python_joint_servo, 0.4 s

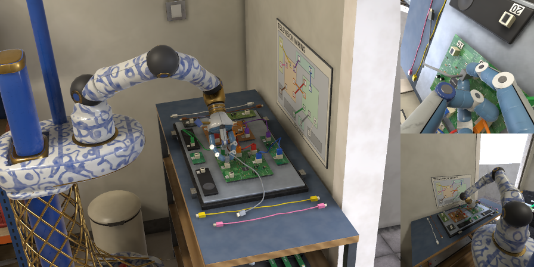R joints -134 -62 -122 113 -95 90 -26, 476 -185 74, -2 -70 -71, 4 71 -70, 20, tips 0 28 102, 12 0 149, -14 2 149. Torso joints 590. Base. Camera 105 -1732 1053, 16 86 -49, 97 -22 -6
arm.servo_j([-2.346, -1.073, -2.132, 1.975, -1.662, 1.577, -0.457])
arm.gripper.move(0.020)
arm.move_thumb(0.000, 0.028, 0.102)
arm.move_index(0.012, 0.000, 0.149)
arm.move_middle(-0.014, 0.002, 0.149)
torso.move(0.590)
base.move(0.000, 0.000, 0.000)

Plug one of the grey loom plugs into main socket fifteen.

arm.servo_j([-2.124, -1.071, -1.984, 1.959, -1.530, 1.395, -0.678])
arm.gripper.move(0.005)
arm.move_thumb(0.000, 0.028, 0.103)
arm.move_index(0.001, 0.001, 0.144)
arm.move_middle(-0.001, 0.001, 0.144)
